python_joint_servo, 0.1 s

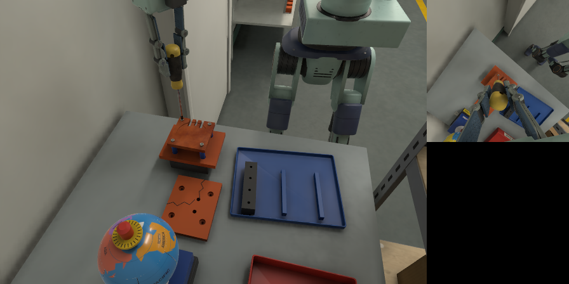R joints 55 33 11 82 -7 65 87, 403 -412 261, 0 -1 -100, -76 65 -1, 32. Torso joints 396. Base. Camera 902 -241 589, -65 -12 -75, -14 99 -3
arm.servo_j([0.963, 0.572, 0.193, 1.438, -0.119, 1.134, 1.525])
arm.gripper.move(0.032)
torso.move(0.396)
base.move(0.000, 0.000, 0.000)

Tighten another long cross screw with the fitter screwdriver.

arm.servo_j([0.891, 0.561, 0.090, 1.454, -0.061, 1.116, 1.941])
arm.gripper.move(0.023)
